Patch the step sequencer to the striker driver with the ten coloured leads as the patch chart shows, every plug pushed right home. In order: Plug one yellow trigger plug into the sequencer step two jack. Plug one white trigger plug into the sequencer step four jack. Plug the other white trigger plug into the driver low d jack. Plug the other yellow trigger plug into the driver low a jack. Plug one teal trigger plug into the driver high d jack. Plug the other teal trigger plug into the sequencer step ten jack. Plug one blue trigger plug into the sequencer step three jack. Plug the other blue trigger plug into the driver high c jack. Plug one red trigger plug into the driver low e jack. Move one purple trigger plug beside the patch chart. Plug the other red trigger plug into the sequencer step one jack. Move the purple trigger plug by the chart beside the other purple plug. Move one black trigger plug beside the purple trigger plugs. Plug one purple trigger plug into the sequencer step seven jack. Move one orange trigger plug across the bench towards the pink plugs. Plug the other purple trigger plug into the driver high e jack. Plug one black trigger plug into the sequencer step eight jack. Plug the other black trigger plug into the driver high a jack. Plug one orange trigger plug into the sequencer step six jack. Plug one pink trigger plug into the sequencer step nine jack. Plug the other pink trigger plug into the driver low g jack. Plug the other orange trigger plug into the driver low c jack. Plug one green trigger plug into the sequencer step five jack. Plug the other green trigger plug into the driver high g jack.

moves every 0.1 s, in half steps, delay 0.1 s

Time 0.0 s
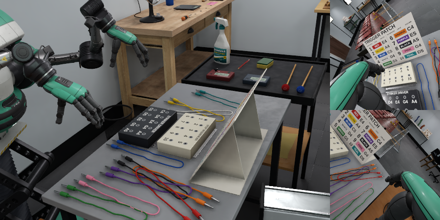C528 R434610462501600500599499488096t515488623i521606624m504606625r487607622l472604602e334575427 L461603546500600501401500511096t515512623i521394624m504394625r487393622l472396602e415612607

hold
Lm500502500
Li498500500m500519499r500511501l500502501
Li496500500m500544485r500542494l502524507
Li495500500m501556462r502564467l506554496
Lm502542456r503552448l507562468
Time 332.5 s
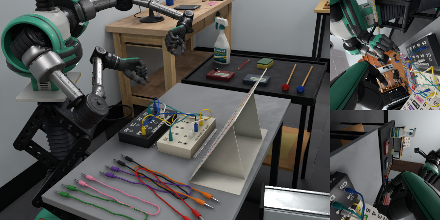C528 R469642599570561461548500588008t515530624i516563626m506544574r490540566l479539560e428632514 L507620619524543413596501528008t515470624i515437625m506457574r490460566l478461559e445570689

L512498521 B494489499
L514500524 B493488499
L515500526 B492487499
L516500528 B492486500
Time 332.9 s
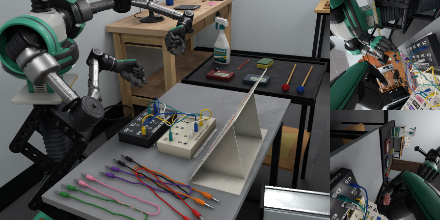C528 R466642594570561461548500588008t515530624i516563626m506544574r490540566l479539560e425632510 L507619619524543413596501528008t515470624i515437625m506457574r490460566l478461559e444571683

L515498529 B492485500
L516500528 B491485500
L518502529 B491486499
L516500528 B492486499
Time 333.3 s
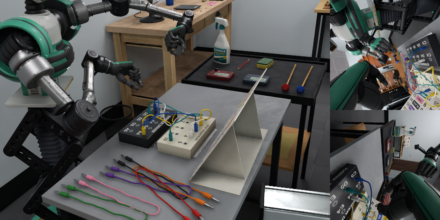C528 R463642588570561461548500588008t515530624i516563626m506544574r490540566l479539560e422632504 L506620618524543413596501527008t515470624i515437625m506457574r490460566l478461559e442574675

L516500528 B492486499
L515500526 B493487500
L515498521 B493488500
L512500521 B494489500
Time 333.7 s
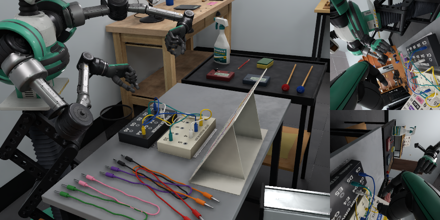C528 R459642582570561461549500587008t515530624i516563626m506544574r490540566l479539560e418632498 L506619618524543413596501527008t515470624i515437625m506457574r490460566l478461559e440576666

L510500518 B494491500
L509500516 B496493500
L509500513 B497494499
L506500508 B498495499
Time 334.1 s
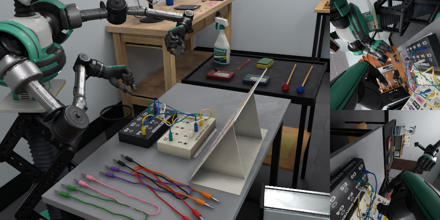C528 R457642578570560461549500587008t515530624i516563626m506544574r490540566l479539560e416632494 L506619618524543413596501527008t515470624i515437625m506457574r490460566l478461559e440579659

hold
L501500502
hold
hold
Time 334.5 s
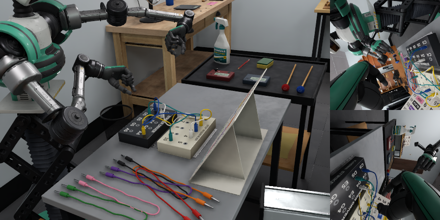C528 R457642577569561461549500587008t515530624i516563626m506544574r490540566l479539560e415632493 L507619618524543413596501527008t515470624i515437625m506457574r490460566l478461559e440580655

hold
hold
R508502483502502503500
R516506463505506507500
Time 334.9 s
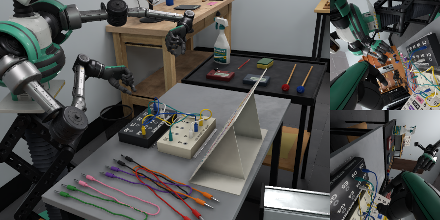C528 R457642577569561461549500587008t515530624i516563626m506544574r490540566l479539560e415632493 L507619618524543413596501527008t515470624i515437625m506457574r490460566l478461559e440580655

R526510436507510510500
R536514415507512514500
R542516401509514513500
R542516399509514513500
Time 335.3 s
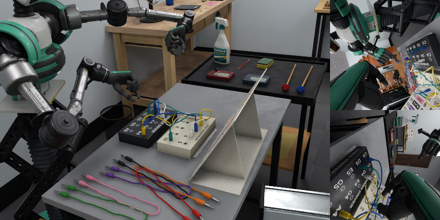C528 R464645560560569459556500583008t515530624i516563626m506544574r490540566l479539560e409628478 L507619618524543413596501527008t515470624i515437625m506457574r490460566l478461559e440580655

R542516401508512512500e463454418
R542518401508510512500
R543518400508510512500
R540518400510510510500
